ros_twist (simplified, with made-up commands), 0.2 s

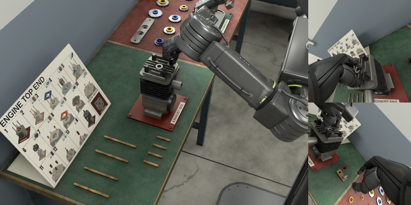R 455 -289 1072, 0 0 -100, 97 26 0, 15, tips 13 20 104, 13 58 105, 5 37 62, -8 34 55, -18 33 50. L 501 -82 1042, 2 3 -100, -90 -44 -3, 2, tips 2 -27 104, 24 -47 105, 6 -38 58, -8 -34 53, -18 -35 47. Base. Camera 150 930 1954, 26 -63 -73, -92 -38 1

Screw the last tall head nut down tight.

right_twist: {linear: {x: 0.000, y: 0.000, z: 0.000}, angular: {x: 0.00, y: 0.00, z: 0.00}}
right_gripper: {position: 0.014}
right_thumb: {thumb_x: 0.000, thumb_y: 0.000, thumb_z: 0.000}
right_index: {index_x: 0.000, index_y: 0.000, index_z: 0.000}
right_middle: {middle_x: 0.000, middle_y: 0.000, middle_z: 0.000}
right_ring: {ring_x: 0.000, ring_y: 0.000, ring_z: 0.000}
right_little: {little_x: 0.000, little_y: 0.000, little_z: 0.000}
left_twist: {linear: {x: 0.000, y: 0.000, z: 0.000}, angular: {x: 0.00, y: 0.00, z: 0.00}}
left_gripper: {position: 0.010}
left_thumb: {thumb_x: 0.041, thumb_y: 0.018, thumb_z: -0.001}
left_index: {index_x: -0.039, index_y: -0.018, index_z: 0.001}
left_middle: {middle_x: 0.000, middle_y: 0.000, middle_z: 0.000}
left_ring: {ring_x: 0.000, ring_y: 0.000, ring_z: 0.000}
left_little: {little_x: 0.000, little_y: 0.000, little_z: 0.000}
cmd_vel: {linear: {x: 0.000, y: 0.000}, angular: {z: 0.00}}
